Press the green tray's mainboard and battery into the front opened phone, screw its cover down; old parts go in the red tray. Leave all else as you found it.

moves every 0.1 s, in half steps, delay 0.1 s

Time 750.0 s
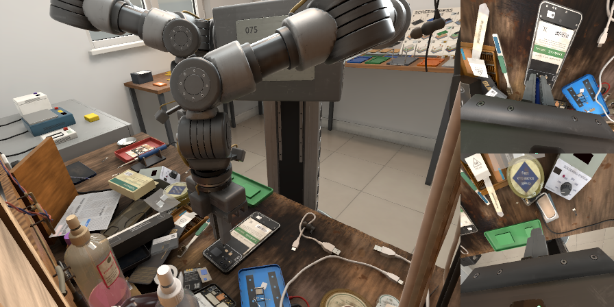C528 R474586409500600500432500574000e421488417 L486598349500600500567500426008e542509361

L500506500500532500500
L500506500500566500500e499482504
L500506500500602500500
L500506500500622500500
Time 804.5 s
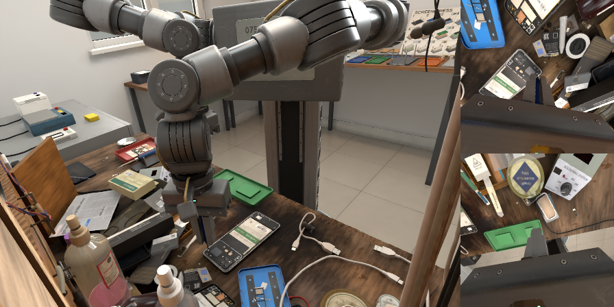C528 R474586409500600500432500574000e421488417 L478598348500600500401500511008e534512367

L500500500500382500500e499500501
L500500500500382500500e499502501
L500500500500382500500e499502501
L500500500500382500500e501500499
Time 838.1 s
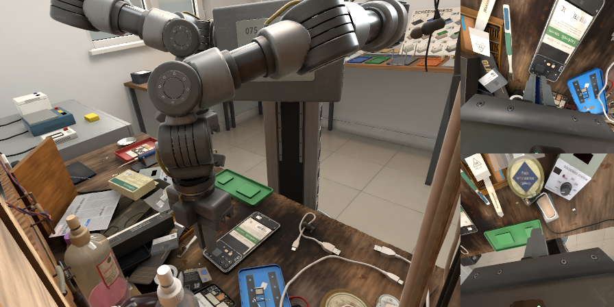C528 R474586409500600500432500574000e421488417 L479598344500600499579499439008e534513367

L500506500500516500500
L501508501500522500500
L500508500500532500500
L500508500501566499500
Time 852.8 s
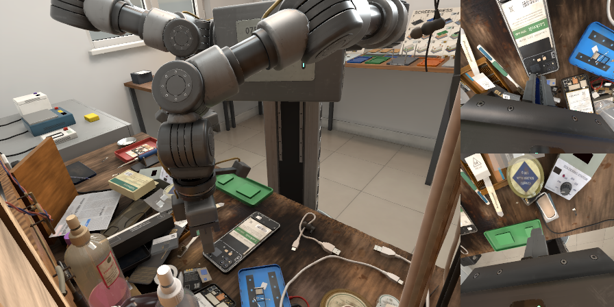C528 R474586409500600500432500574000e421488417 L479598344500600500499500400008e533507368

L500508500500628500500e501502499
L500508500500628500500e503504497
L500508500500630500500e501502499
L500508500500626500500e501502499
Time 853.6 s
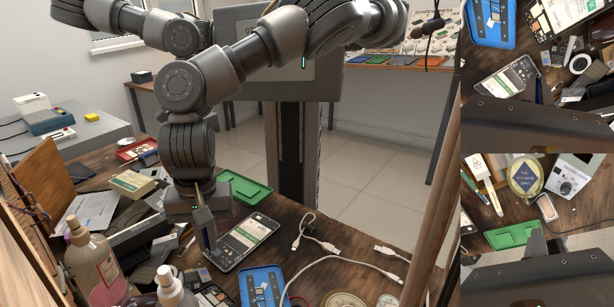C528 R474586409500600500432500574000e421488417 L479598344499600500401499512008e534507367

L500508500500628500500e500500500
L501508501500628500500e500500500
L500508500500630500500e500502500
L500508500500628500500e496510502
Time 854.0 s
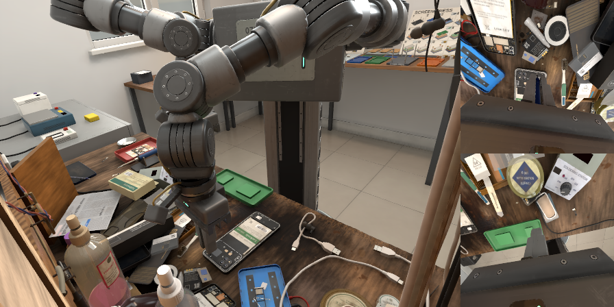C528 R474586409500600500432500574000e421488417 L479598344500600500457500590008e533506368

L500508500500628500500e496510502
L500508500500628500500e501504499
L500508500500626500500e500502500
L500508500500628500500e501502499
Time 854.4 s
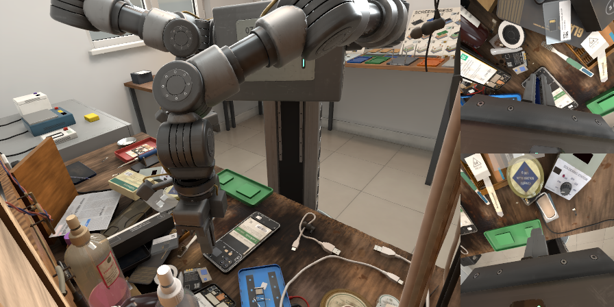C528 R474586409500600500432500574000e421488417 L479598344500600500533500595008e533507368

L500508500500620500500e497496503
L500508500500578500500
L500508500500534500500
hold
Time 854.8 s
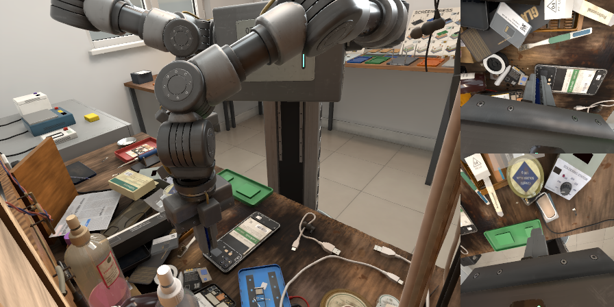C528 R474586409500600500432500574000e421488417 L479598344500600500584500554008e533505368

hold
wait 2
L500502500
L500500500501492499500
L500498500501454499500
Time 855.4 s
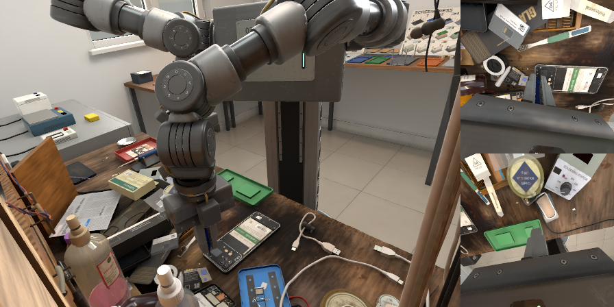C528 R474586409500600500432500574000e421488417 L479598344500600500585500553008e533505368

L500498500500410500500
L500498500500388500500
L501500501500382500500
L501500501499382499500
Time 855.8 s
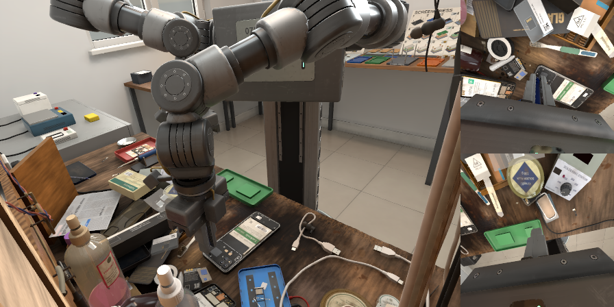C528 R474586409500600500432500574000e421488417 L479598344500600501547500588008e534509367

L500500500499382499500e499516499
L500500500500382500500e499506501
L500500503500382500500e501500499
L501500501500382500500e503500497
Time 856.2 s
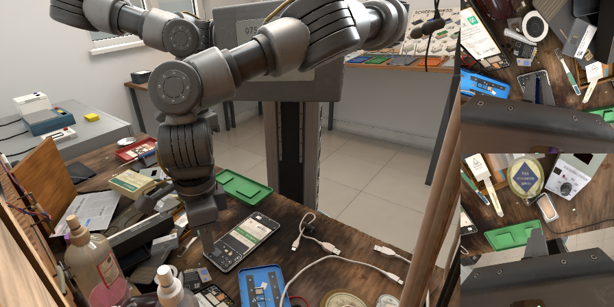C528 R474586409500600500432500574000e421488417 L479598344500600500456500590008e534512367

L500500500500382500500e501498499
L500500500500382500500
L500500500500382500500e501502499
L500500500500382500500e501500499
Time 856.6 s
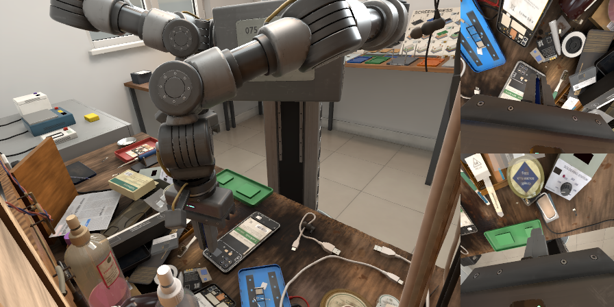C528 R474586409500600500432500574000e421488417 L479598344500600500407500536008e534512366

L500498500500382500500e500496500
L500500500500382500500e500500500
L500500500500382500500e500498500
L500500500500382500500e500500500
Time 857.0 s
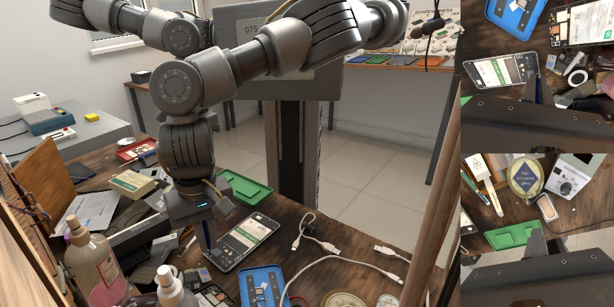C528 R474586409500600500432500574000e421488417 L479598344500600500411500454008e534512366

L500498500500382500500e500500500
L500500500500382500500e499502501
L500500500500380500500e499498501
L500500500500382500500e497496503
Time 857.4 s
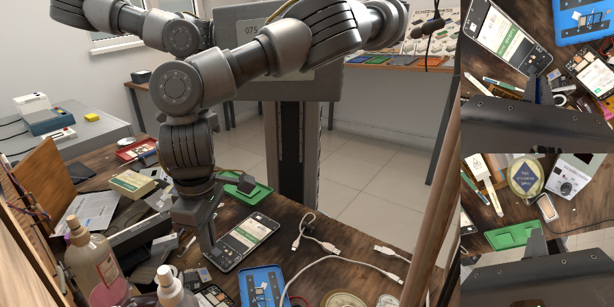C528 R474586409500600500432500574000e421488417 L479598344500600500475499403008e534512366

L501500501500382500500e500498500
L500498500500382500500e499498501
L500500500501390501500
L500502500501428501500e501504499
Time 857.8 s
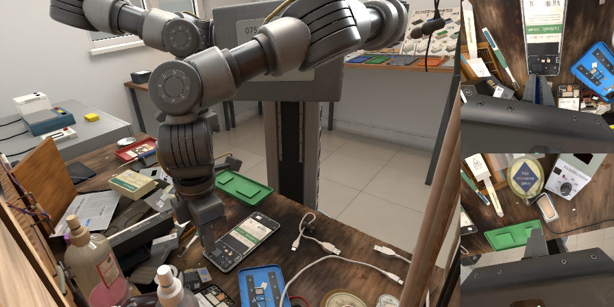C528 R474586409500600500432500574000e421489418 L479598344500600499564499423008e534512367

L503506500
hold
L500504500
hold
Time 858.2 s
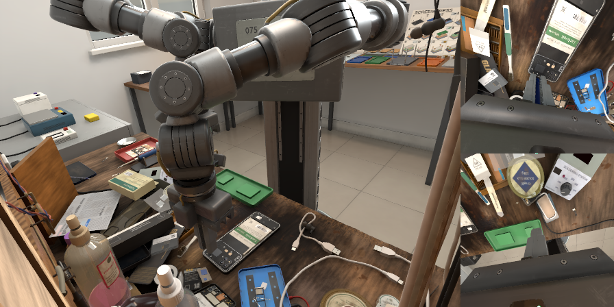C528 R474586409500600500432500574000e421488417 L479598344499600500579500438008e534512366

hold
L500506500500508500500
L500506500500516500500
L500508500500522500500
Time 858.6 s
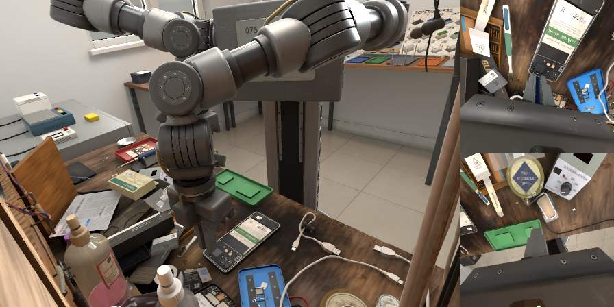C528 R474586409500600500432500574000e421488417 L479598344500600500578500437008e534512367

L500508500500532500500
L500508500500566500500
L500508500500602500500
L500508500499622499500
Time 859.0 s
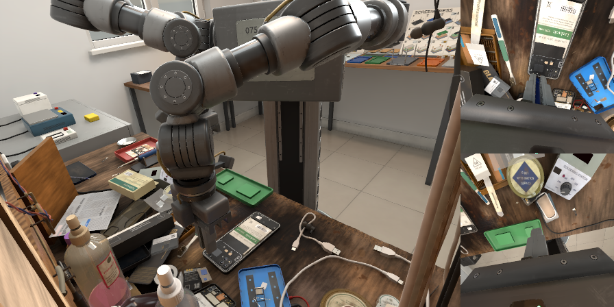C528 R474586409500600500432500574000e421488417 L479598344500600500558500419008e534511367

L500508500499626499500
L500508500500628500500e499494501
L500508500500628500500e501502499
L500508500500628500500e503504497
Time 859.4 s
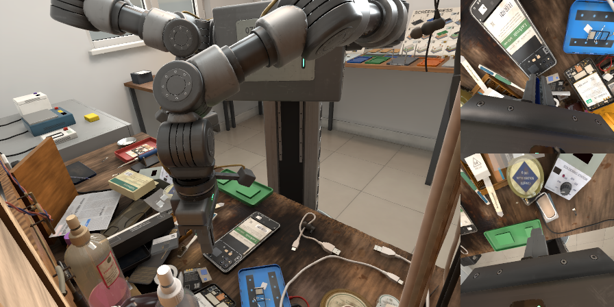C528 R474586409500600500432500574000e421488417 L479598344500600500477500403008e534507368

L500508500500628500500e500502500
L500508500500628500500e501502499
L500508500500628500500e501504499
L500508500500628500500e500504500
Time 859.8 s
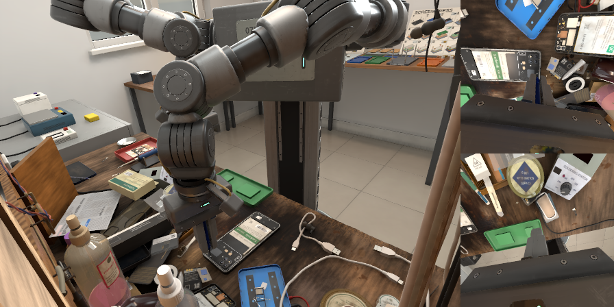C528 R474586409500600500432500574000e421488417 L479598344499600500409500458008e534507367

L500508500500628500500e496510502
L500508500500628500500e496508502
L500508500500628500500e501500499
L500508500500630500500e500502500
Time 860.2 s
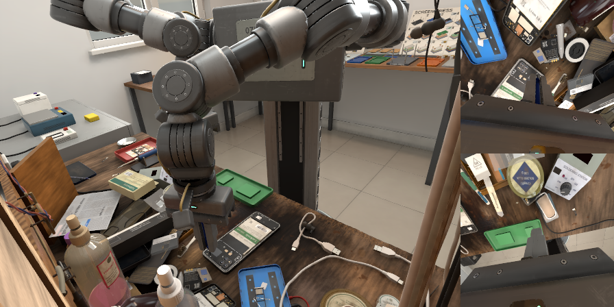C528 R474586409500600500432500574000e421488417 L479598344500600501410500543008e533507368

L500508500500628500500e501502499
L500508500500628500500e500504500
L500508500500628500500e501504499
L500508500500628500500e497510500
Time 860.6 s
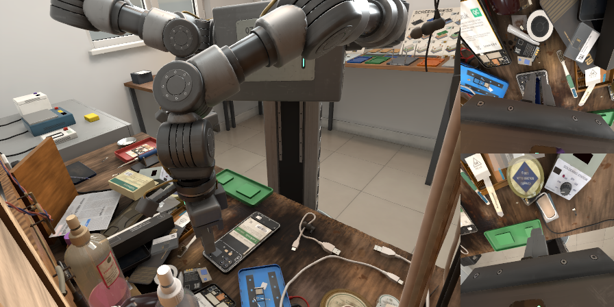C528 R474586409500600500432500574000e421488417 L479598344500600500477500597008e533507368

L500508500500626500500e497508500
L500508500500628500500e501504499
L500508500500620500500e499500501
L500508500500578500500
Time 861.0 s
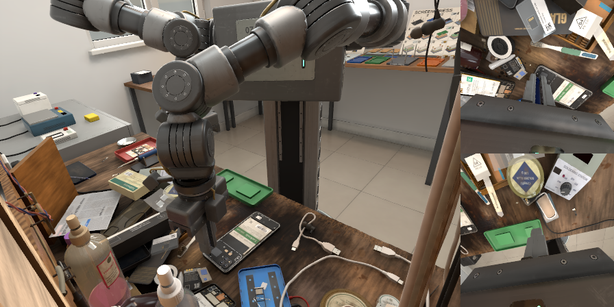C528 R474586409500600500432500574000e421488417 L479598344500600500562500579008e533507368

L500508500501534499500
hold
hold
L501504501
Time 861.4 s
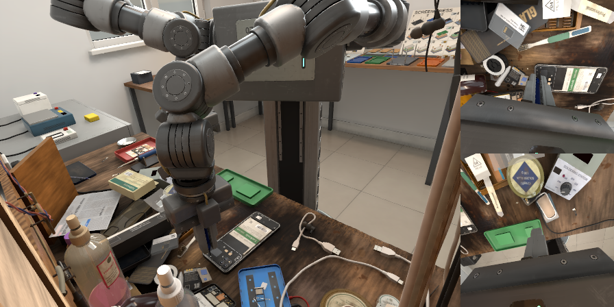C528 R474586409500600500432500574000e421488417 L479598344500600500584500554008e533506368

L501500501500494500500
L500498500500456500500
L500498500500412500500
L500500503500388500500
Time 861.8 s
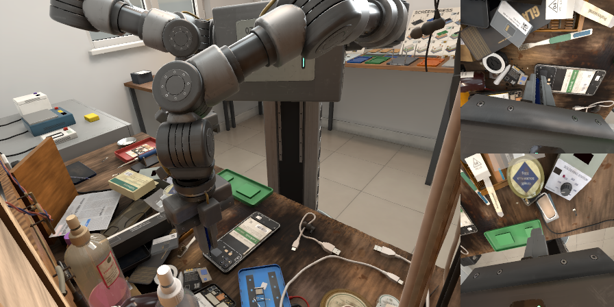C528 R474586409500600500432500574000e421488417 L479598344500600500577500563008e533507368

L501500501500382500500
L500500500500382500500
L500500500500380500500e500506500
L500500500500382500500
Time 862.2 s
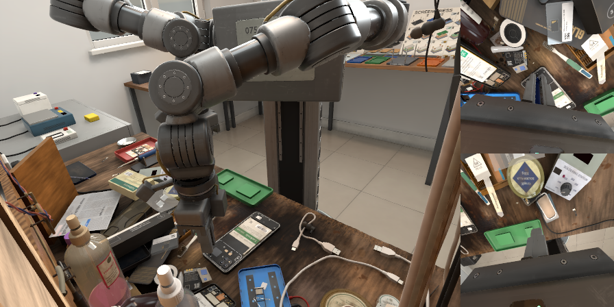C528 R474586409500600500432500574000e421488417 L479598344500600500507500600008e534512367

L501498499499382499500e500498500
L501500501500382500500e501502499
L500500500500382500500e501498499
L500500500500380500500e501500499
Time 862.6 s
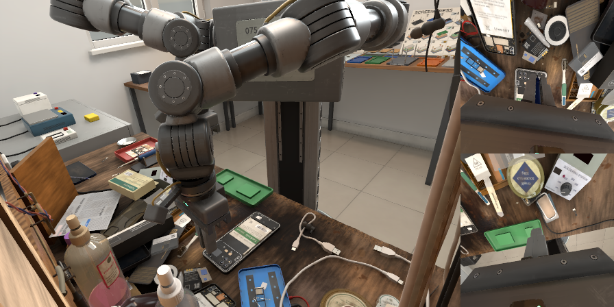C528 R474586409500600500432500574000e421488417 L479598344500600500430500572008e534512367

L500500500500382500500e500500500
L500498500500382500500e501498499
L500500500500382500500e501500499
L501502501500382500500e499502504
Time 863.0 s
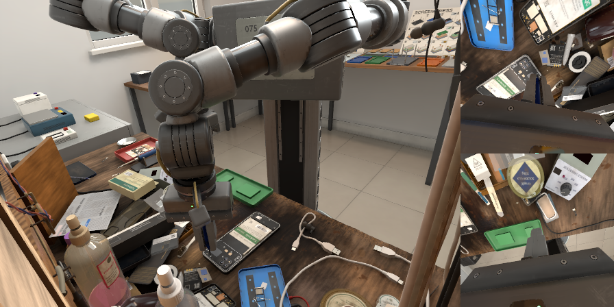C528 R474586409500600500432500574000e421488417 L479598344500600500401500485008e534512366

L500500500500382500500e500502500
L500498500500382500500e499498501
L500500500500382500500e497496503
L501500501500382500500e500500500
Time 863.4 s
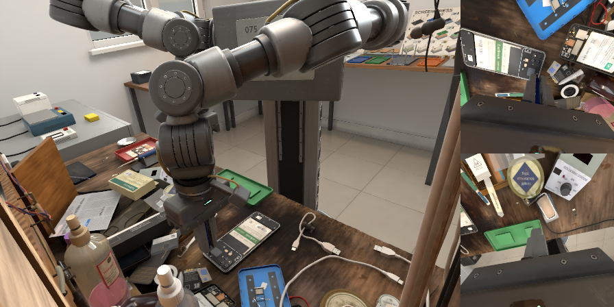C528 R474586409500600500432500574000e421488417 L479598344500600500437500422008e534512366

L500498500500380500500e499500501
L500500500500380500500e499498501
L500502500500382500500e497500503
L500498500500382500500e500498500
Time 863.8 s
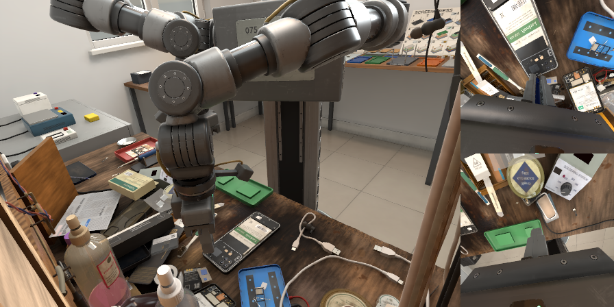C528 R474586409500600500432500574000e421489417 L479598344500600500517499401008e534512367

L500500500501388501500
L500504500501430501500
L501506499500472500500
hold
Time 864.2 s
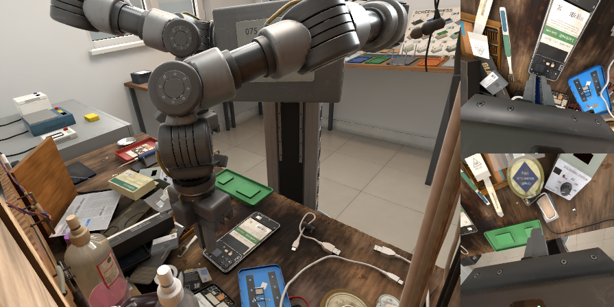C528 R474586409500600500432500574000e421488418 L479598344500600500577500437008e534513366

hold
hold
L501506501500508500500
L501506501500516500500
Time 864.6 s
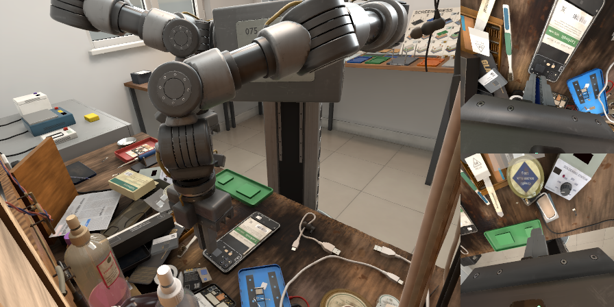C528 R474586409500600500432500574000e421488418 L479598344500600500579500438008e534514367

L501508501500522500500
L500508500501532499500
L500508500501566499500
L500508500500602500500e500474503
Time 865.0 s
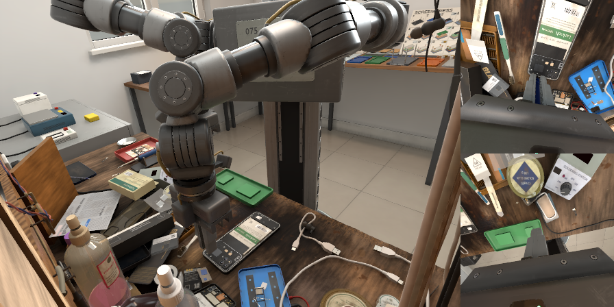C528 R474586409500600500432500574000e421488418 L479598344500600500566500425008e534513366

L501508501500624500500
L501508501500628500500
L501508501499628499500e496492504
L501508501499628499500e500502500
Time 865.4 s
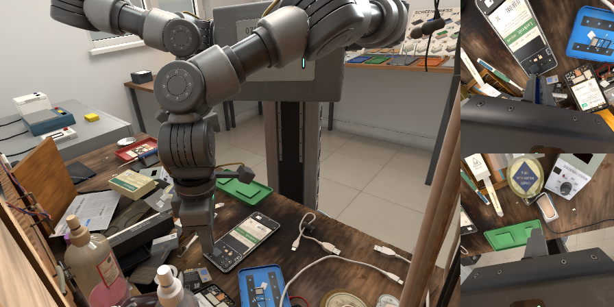C528 R474586409500600500432500574000e421488417 L479598344499600500477500403008e534507367

L501508501500628500500e497510500
L501508501501628499500e500502500
L500508500501628499500e500502500
L501508501500628500500e500502500
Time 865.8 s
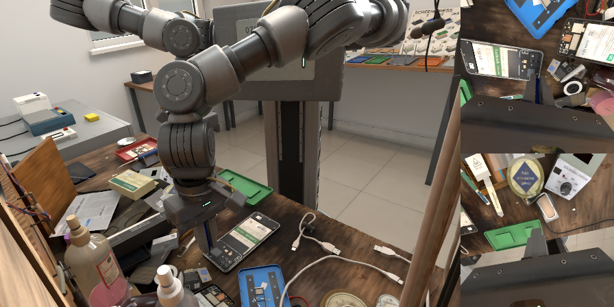C528 R474586409500600500432500574000e421488417 L479598344499600500415500447008e534507367

L500508500500630500500e497510500
L500508500500628500500e496508502
L500508500500628500500e500500500
L501508501500630500500e500502500
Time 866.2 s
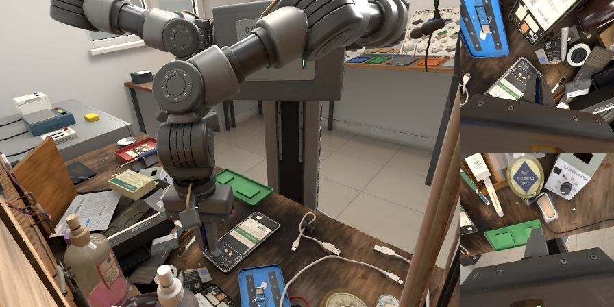C528 R474586409500600500432500574000e421488417 L479598344500600500406500533008e533507368

L501508501500628500500e501504499
L500508500500630500500e496508502
L500508500500628500500e500504500
L501508501500628500500e500504500
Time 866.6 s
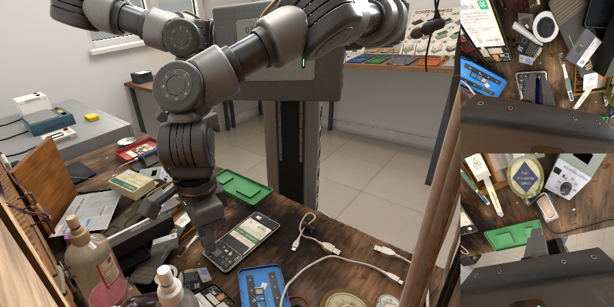C528 R474586409500600500432500574000e421488417 L479598344500600500477500597008e533507368

L501508501500628500500e500502500
L500508500501628499500e497506500
L500508500501628499500e494506503
L500508500500620500500e496494504
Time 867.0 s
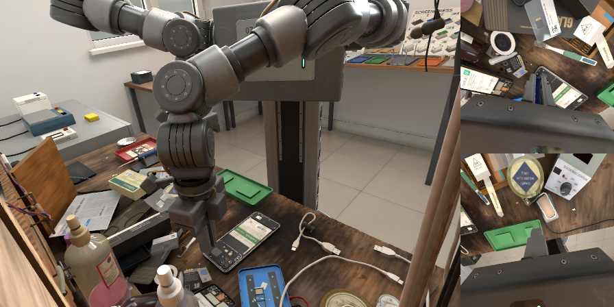C528 R474586409500600500432500574000e421488417 L479598344500600500553500585008e533507368

L501508501500578500500
L501508501500534500500
hold
hold
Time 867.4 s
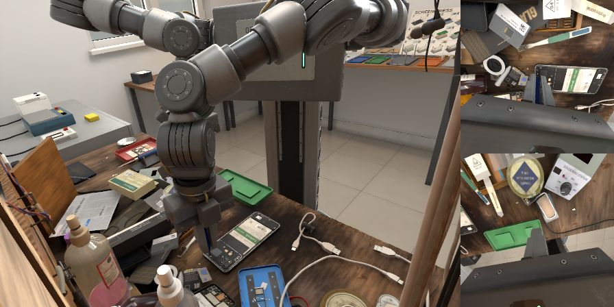C528 R474586409500600500432500574000e421488417 L479598344500600500584500554008e533505368

L500500500
L500494500501494499500
L503492500500456500500
L506494500500412500500
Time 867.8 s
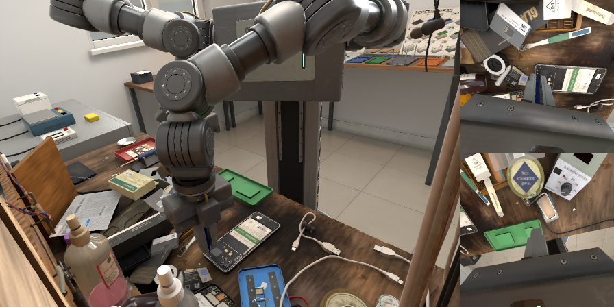C528 R474586409500600500432500574000e421488417 L479598344500600500582500557008e533505368

L506498500500388500500
L504500498500384500500
L506500500500384500500
L506500500500384500500e505516494
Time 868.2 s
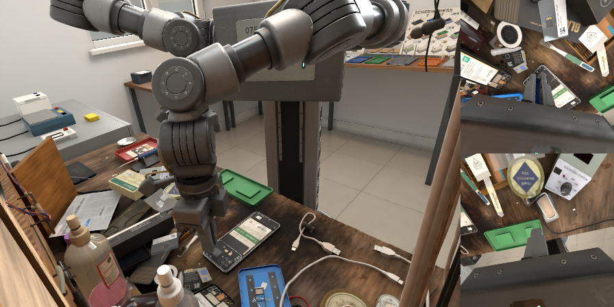C528 R474586409500600500432500574000e421488417 L480597343500600500518500598008e535509366

L506500500500382500500e504508496
L506500500500382500500e506500497
L506500500500382500500e507496495
L506500500500384500500e506500497
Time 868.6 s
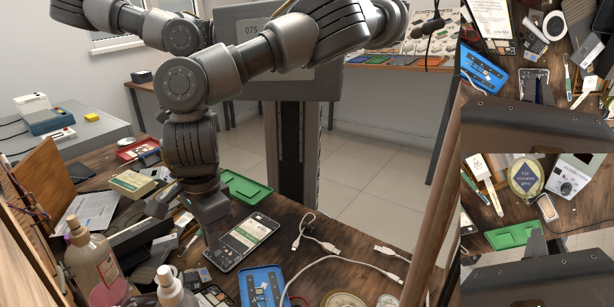C528 R474586409500600500432500574000e421488417 L481598343500600500439500579008e536511365

L503496497500384500500e503500497
L506502500500382500500e501504499
L506498500500382500500e507496495
L504502501500384500500e507494495
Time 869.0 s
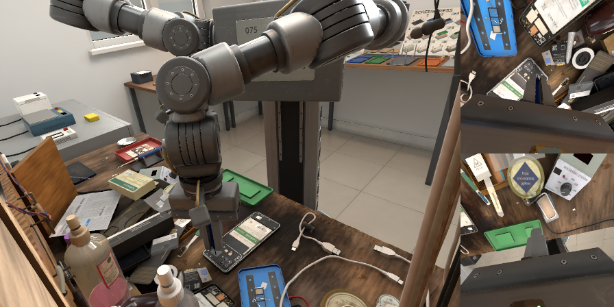C528 R474586409500600500432500574000e421488417 L482597343500600500400500508008e537511364

L504498498500382500500e507494495
L504498498500382500500e503502497
L506500500500382500500e507500495
L506500500500382500500e507496495
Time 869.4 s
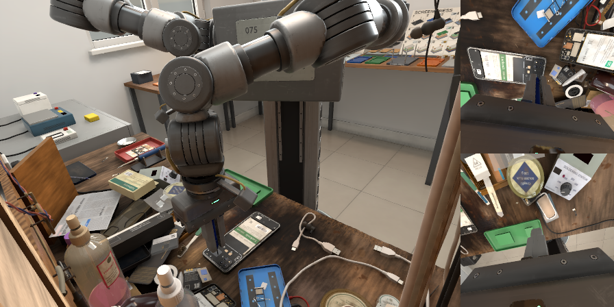C528 R474586409500600500432500574000e421488417 L483597343500600500427500431008e539510363

L506500500500382500500e507498495
L504498498500382500500e501502499
L504502501501382501500e501502499
L506500500501382501500e506494497
